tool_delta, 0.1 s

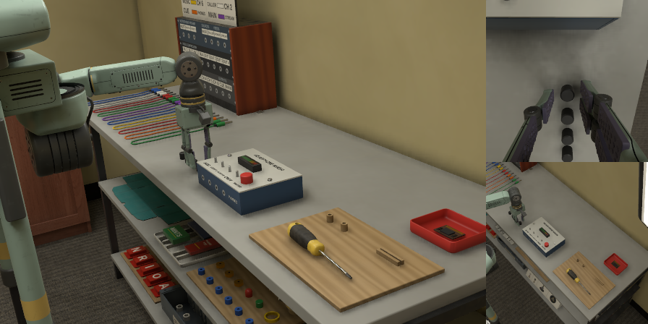R -161 541 1546, 0 100 0, -89 0 -45, 36. Base. Camera 576, -3 34 94, 100 8 0

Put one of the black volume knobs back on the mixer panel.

R500500511
